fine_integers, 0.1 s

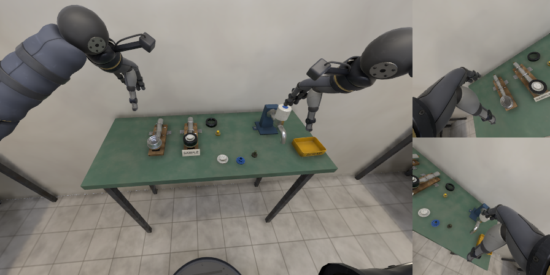R 462 -321 1107, 0 0 -100, 100 0 0, 96, tips 15 -12 123, 21 106 124, 4 106 125, -13 107 122, -28 104 102. L 588 153 1125, 0 -1 -100, -100 0 0, 96, tips 15 12 123, 21 -106 124, 4 -106 125, -13 -107 122, -28 -104 102. Base. Camera 125 -7 1388, 69 -9 -72, -12 -99 0
46222,-32084,110698,22172,22176,11,9600,1495,-1202,12307,2113,10563,12425,395,10631,12533,-1254,10666,12163,-2815,10434,10224,58781,15295,112503,22234,-22193,110,9600,1510,1200,12309,2107,-10565,12424,400,-10619,12530,-1251,-10690,12154,-2811,-10439,10220,0,0,0

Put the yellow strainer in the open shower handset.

46604,-32351,110394,22214,22218,-1,9600,1492,-1200,12307,2112,10562,12425,393,10631,12533,-1256,10666,12164,-2816,10434,10224,59170,14886,112282,22218,-22192,-2,9600,1510,1199,12309,2107,-10565,12424,400,-10619,12530,-1251,-10690,12154,-2811,-10440,10220,2919,-110,-827
